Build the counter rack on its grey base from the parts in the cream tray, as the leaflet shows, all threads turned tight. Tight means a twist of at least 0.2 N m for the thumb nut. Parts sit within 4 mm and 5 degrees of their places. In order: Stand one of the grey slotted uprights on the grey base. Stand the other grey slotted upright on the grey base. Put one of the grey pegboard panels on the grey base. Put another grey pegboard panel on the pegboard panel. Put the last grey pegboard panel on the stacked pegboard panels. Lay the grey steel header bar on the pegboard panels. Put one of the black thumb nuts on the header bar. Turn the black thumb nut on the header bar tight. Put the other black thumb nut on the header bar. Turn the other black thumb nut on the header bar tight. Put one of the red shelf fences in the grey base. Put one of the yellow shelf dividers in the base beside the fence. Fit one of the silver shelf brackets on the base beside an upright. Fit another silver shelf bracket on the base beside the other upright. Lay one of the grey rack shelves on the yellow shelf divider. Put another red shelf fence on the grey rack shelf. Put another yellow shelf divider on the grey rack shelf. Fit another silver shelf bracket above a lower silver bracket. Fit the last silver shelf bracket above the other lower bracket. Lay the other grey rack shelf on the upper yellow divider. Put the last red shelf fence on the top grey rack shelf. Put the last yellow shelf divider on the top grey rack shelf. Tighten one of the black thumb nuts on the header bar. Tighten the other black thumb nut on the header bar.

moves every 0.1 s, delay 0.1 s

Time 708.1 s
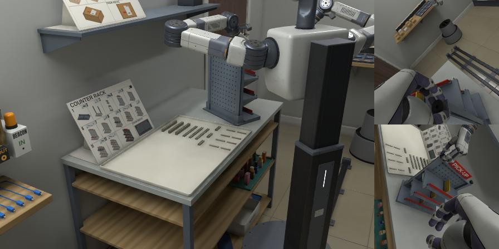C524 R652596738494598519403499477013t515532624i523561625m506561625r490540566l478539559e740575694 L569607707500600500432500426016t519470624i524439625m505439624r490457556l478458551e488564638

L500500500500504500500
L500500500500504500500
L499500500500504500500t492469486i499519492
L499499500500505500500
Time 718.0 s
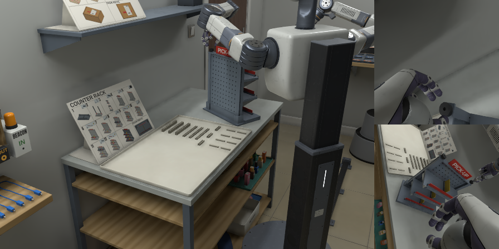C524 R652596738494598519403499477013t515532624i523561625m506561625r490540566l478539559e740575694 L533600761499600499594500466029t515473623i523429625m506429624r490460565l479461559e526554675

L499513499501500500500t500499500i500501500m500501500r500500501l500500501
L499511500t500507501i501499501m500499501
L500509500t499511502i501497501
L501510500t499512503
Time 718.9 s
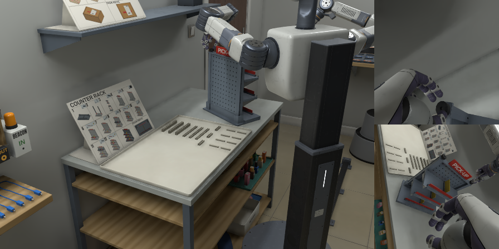C524 R652596738494598519403499477013t515532624i523561625m506561625r490540566l478539559e740575694 L533604761500600502594501466025t516469623i524429625m506429625r490460566l479461559e524556675

L502510500498501500500t498512502i500501500m500501500
L503510501498502500500t498513502
L504510501498503500500t497514502
L504510501498503501500t497516503i500501500
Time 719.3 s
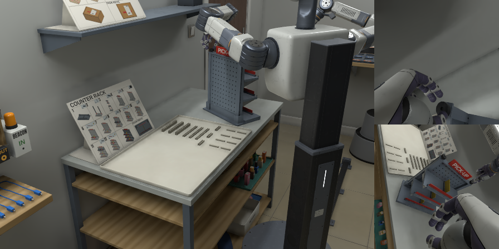C524 R652596738494598519403499477013t515532624i523561625m506561625r490540566l478539559e740575694 L533604761500600501594500466025t516469623i524430625m506430625r490460566l479461559e524556675

Lt498517503
L501502501500502501500t501499500
L500500500500501500500t502493499
L500501499t501492499
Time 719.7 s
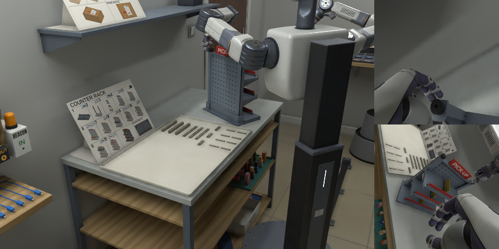C524 R652596739494598519403499477013t515532624i523561625m506561625r490540566l478539559e740575694 L534607762499600499593500463039t514484625i524431625m506430625r490460566l479461559e524557675

hold
L500501500500501500500
hold
L500501500t500499500
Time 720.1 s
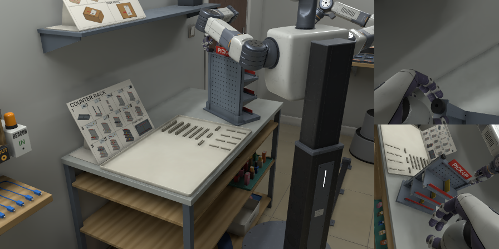C524 R652596738494598519403499477013t515532624i523561625m506561625r490540566l478539559e740575694 L534607761500600499593500462031t515477624i524431625m506431625r490460566l479461559e524557675

hold
Lm501500501
hold
hold
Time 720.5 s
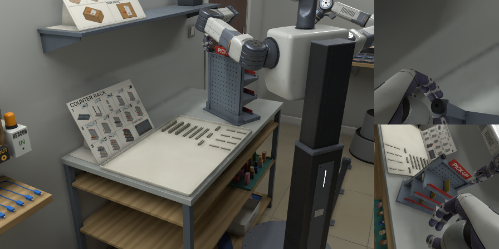C524 R652596738494598519403499477013t515532624i523561625m506561625r490540566l478539559e740575694 L534607761499600499592500462030t515476625i524431625m506431625r490460566l479461559e523557675

hold
hold
hold
Lt500495500i500505500m500505500
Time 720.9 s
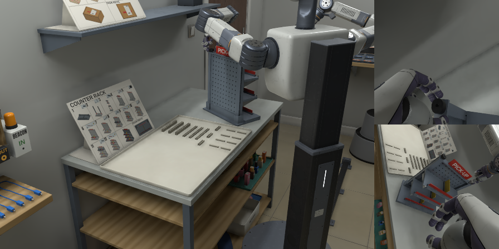C524 R652596738494598519403499477013t515532624i523561625m506561625r490540566l478539559e740575694 L534607761499600499592500462030t515476625i524431625m507431625r490460566l479461559e523557675

hold
Lt500495500i500505500m499505500
Lt500495500i500505500m499500500
Lt501494498i499503499m500503499
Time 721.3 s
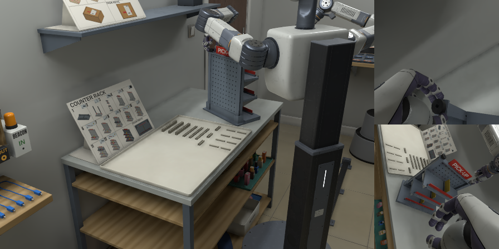C524 R652596738494598519403499477013t515532624i523561625m506561625r490540566l478539559e740575694 L534607761499600499592500462022t515472625i524435626m506435625r490460566l479461559e523557675

Lt502481494i498509497m500509497r500500498l500500498
L500501501501500499500t503470487i498515494m499515493r500500497
Lt504467485i498518493m499517492l501500497
Lm499517493r500500497
L499501500500501500500t504468486r500500497l501499498
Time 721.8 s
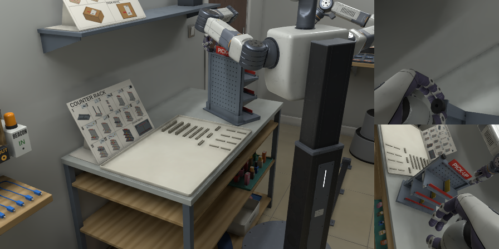C524 R652596738494598519403499477013t515532624i523561625m506561625r490540566l478539559e740575694 L534607761500600500592500462018t515469624i525437625m506436624r490460563l479461557e523557675

Lr500500497l500500498
Lr500500497l500500498
L500501501500501500500
L500501500500503500500r500499497l500499498
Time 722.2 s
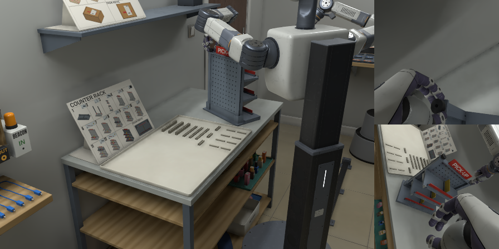C524 R652596738494598519403499477013t515532624i523561625m506561625r490540566l478539559e740575694 L534607761500600500592500461017t515469624i525437625m505436625r490460559l479460554e523557675

L499500500501506500500
L499500500501509500500e492496494
L499500501500511500500i496517494r499499499l500499498
L500500501500512500500
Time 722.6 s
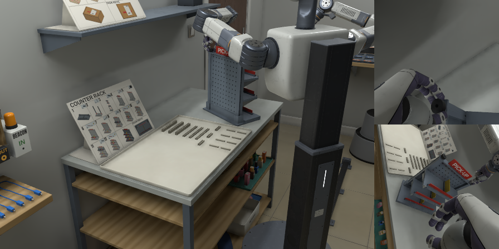C524 R652596738494598519403499477013t515532624i523561625m506561625r490540566l478539559e740575694 L534607761500600501588501453017t516469624i525437625m505437625r490459557l479459552e521557673

L500500501500512500500
L500500501500511500500t502467485m500514493r500498499
L500500501500511500500
L500500501500512500500
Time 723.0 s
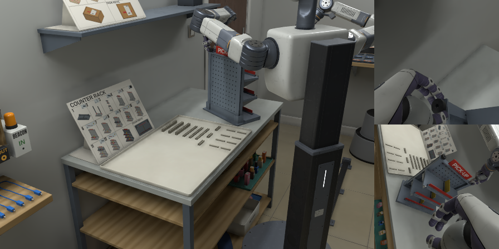C524 R652596738494598519403499477013t515532624i523561625m506561625r490540566l478539559e740575694 L534607761500600500580500440017t518469624i523437625m505438624r490457556l478458551e517556671

L500500501500512500500t499468486i497518493m501513494
L500500501500512500500
L500500501500512500500
L501500501500512500500t495468486i498519493
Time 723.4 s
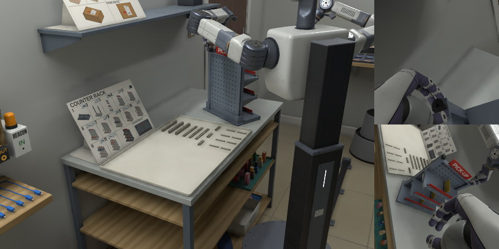C524 R652596738494598519403499477013t515532624i523561625m506561625r490540566l478539559e740575694 L533607761500600500569500428016t520469624i523436625m505439624r490457556l478458551e514557668

L501500501500510500500
L501500501501507499500
L501500501501506499500t492469486e496498496
L502500502500505500500
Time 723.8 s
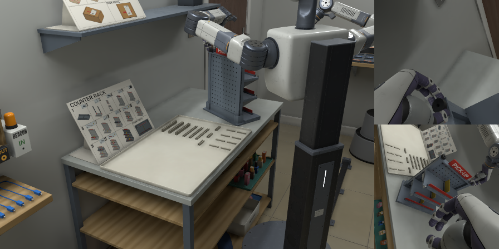C524 R652596738494598519403499477013t515532624i523561625m506561625r490540566l478539559e740575694 L533607761500600501561500421015t522468624i523436625m505439624r490457556l478458551e511558666

L502500502500505500500t490469485m501511495
L502500502500505500500
L502500501500505500500t489469485
L502500502500505500500
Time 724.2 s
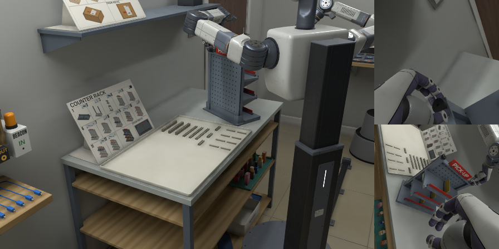C524 R652596738494598519403499477013t515532624i523561625m506561625r490540566l478539559e740575694 L533607761500600500556500417016t522468624i523436625m506439624r490457556l478458551e510558665

L502499502500505500500t488469486
L502499502500505500500
L502500502500505500500t487468485m500510496
L502500501500505500500
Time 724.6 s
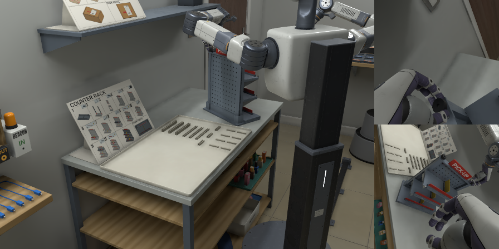C524 R652596738494598519403499477013t515532624i523561625m506561625r490540566l478539559e740575694 L533607761500600500552500415016t520469624i523436625m506439624r490457556l478458551e509558665

L502500501500507500500
L502500502500509500500
L502500502500512500500
L502500501500513500500
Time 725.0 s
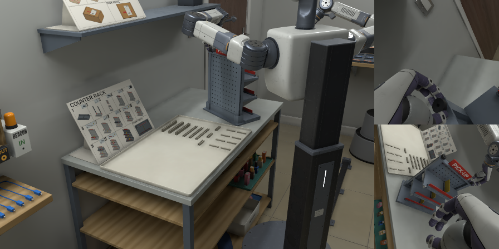C524 R652596738494598519403499477013t515532624i523561625m506561625r490540566l478539559e740575694 L533607761500600500545500411016t518469624i523435626m505439624r490457556l478458551e508559664

L502500501500512499500
L502500502500509499500
L502500502500507500500
L503500502500506500500
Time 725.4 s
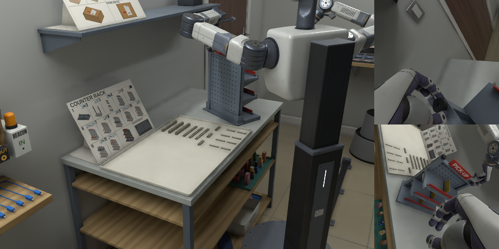C524 R652595738494598519403499477013t515532624i523561625m506561625r490540566l478539559e740575694 L533607761500600500534501406017t518469624i522434626m505440624r490457556l478458551e505560662

L503500502500506499500
L502500502500506499500
L502500501500506500500
L503499501500506500500
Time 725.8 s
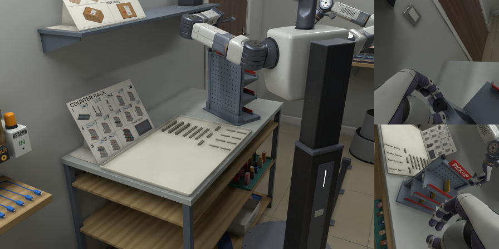C524 R652595738494598519403499477013t515532624i523561625m506561625r490540566l478539559e740575694 L533607761500600501529501404017t518469624i522434626m505440624r490457556l478458551e505561662

L503499502500506500500t489469485i499522491
L502500502500506499500
L501500500500500500500
hold
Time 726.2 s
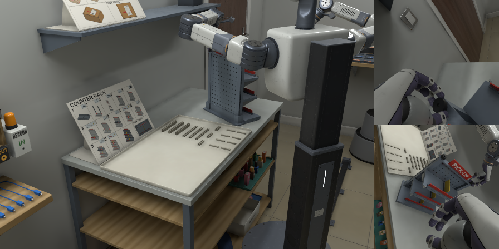C524 R652595738494598519403499477013t515532624i523561625m506561625r490540566l478539559e740575694 L533607761500600501524501403015t517469624i526437625m505440625r490457556l478458551e504561661

L501500501i496516494m501511495
hold
L500500501
hold
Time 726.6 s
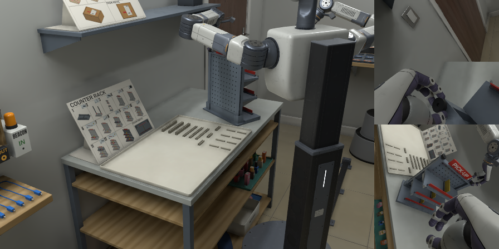C524 R652596738494598519403499477013t515532624i523561625m506561625r490540566l478539559e740575694 L533607761500600501527501404015t516468624i526437625m505439625r490457556l478458551e504561661

Lt495474489i496514495m501510495
Lt495489496i498506498m501504498
Lt500501500i500499500m500499500
Lt499503500i500497500m500497500
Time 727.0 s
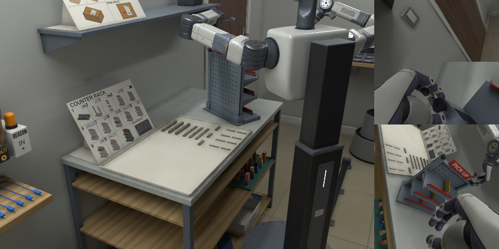C524 R652596738494598519403499477013t515532624i523561625m506561625r490540566l478539559e740575694 L533607761499600501527501404017t517469624i526437625m505439625r490457556l478458551e504561661

Lt499504500i501496500m500495500
Lt497507500i500493500m500491500r500502503l500501503
Lt497506500i498496500m501492500r500503504
Lm501496500r500502506l501502506
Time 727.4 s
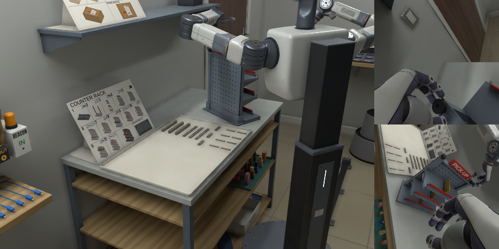C524 R652596738494598519403499477013t515532624i523561625m506561625r490540566l478539559e740575694 L533607761500600501526501403029t516475624i526430625m505431625r490458558l478459552e504561661

Lr500500504
Li499500500r500500503l500500503
Lt499501501r500500502l500500502
Lr500500502l500500502
Lr500500502
Lr500500502
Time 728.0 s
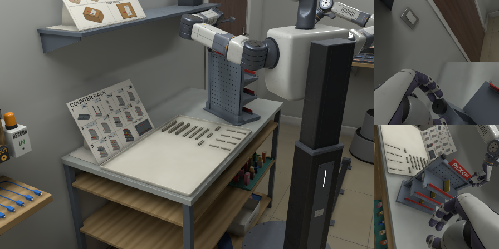C524 R652596738494598519403499477013t515532624i523561625m506561625r490540566l478539559e740575694 L533607761500600501526501403033t515477625i524430625m506429625r490459564l478461559e504561661

L500500500
L500497500
L500492500t499500500
L501484501t500499500m500501501
L503478502t501499500
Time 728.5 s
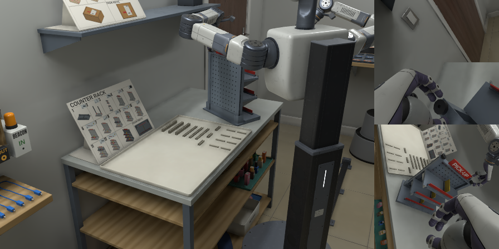C524 R652596738494598519403499477013t515532624i523561625m506561625r490540566l478539559e740575694 L533605761500600501526501403034t514478625i524430625m506429625r490459566l478461559e504561661

L506474504
L509474506
L514475509
L516477511
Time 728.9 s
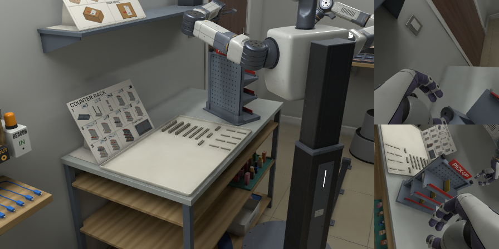C524 R652596738494598519403499477013t515532624i523561625m506561625r490540566l478539559e740575694 L536595763500600501526501403033t515477625i524430625m506430626r490459566l478461559e507557663

L516481511e518488511
L513484509
L510488506
L505493504
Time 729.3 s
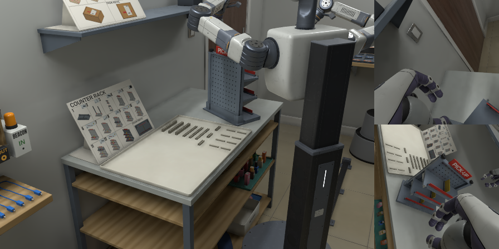C524 R652596738494598519403499477013t515532624i523561625m506561625r490540566l478539559e740575694 L542588767500600501526501403032t515477625i524430625m506430626r490459566l478461559e514553667

hold
L500500500
hold
L500500500
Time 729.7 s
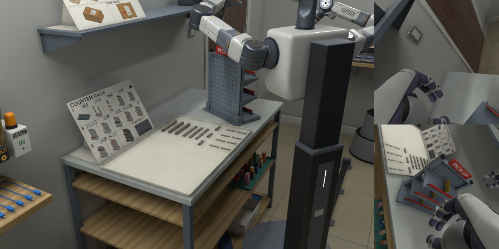C524 R652596738494598519403499477013t515532624i523561625m506561625r490540566l478539559e740575694 L542587767500600501526501403032t515477625i524430625m506430626r490459566l478461559e515552668

hold
hold
hold
hold
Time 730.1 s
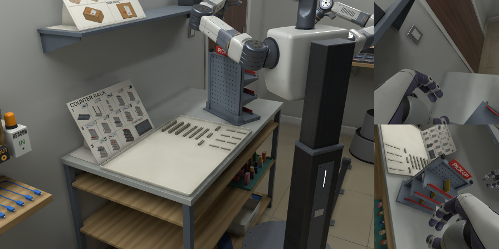C524 R652596738494598519403499477013t515532624i523561625m506561625r490540566l478539559e740575694 L543587767500600501526501403032t515477625i524430625m506430626r490459566l478461559e515552668

hold
hold
hold
hold
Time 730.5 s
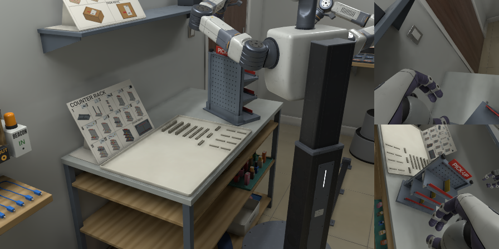C524 R652596738494598519403499477013t515532624i523561625m506561625r490540566l478539559e740575694 L542587767500600501526501403032t515477625i524430625m506430626r490459566l478461559e515552668

done
